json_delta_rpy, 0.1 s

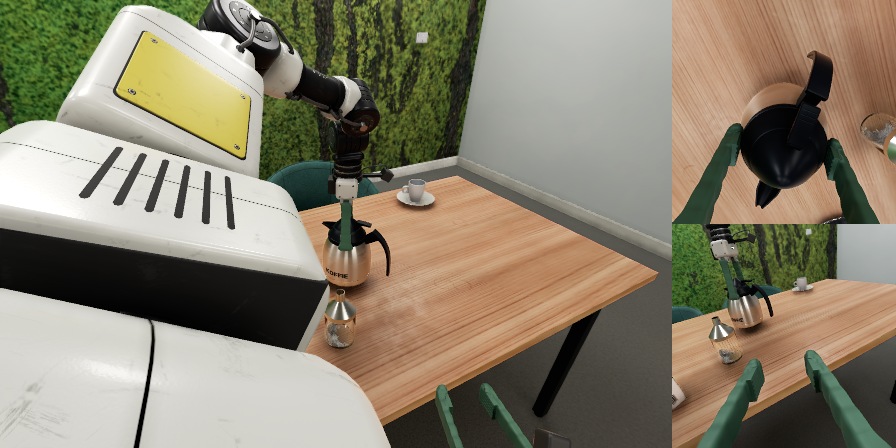R 446 332 878, 25 94 -24, 97 -26 0, 50. L 416 799 892, 0 0 -100, -37 -93 0, 96. Camera 174 88 1360, 25 83 -51, 96 -29 0

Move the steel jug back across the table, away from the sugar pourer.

{"right": {"position": {"x": 0.1, "y": -0.1, "z": 0.0}}, "left": {"position": {"x": -9.0, "y": 13.2, "z": -3.6}, "rotation": {"roll": 0.1, "pitch": -0.1, "yaw": 4.0}, "grip": 0.70}}
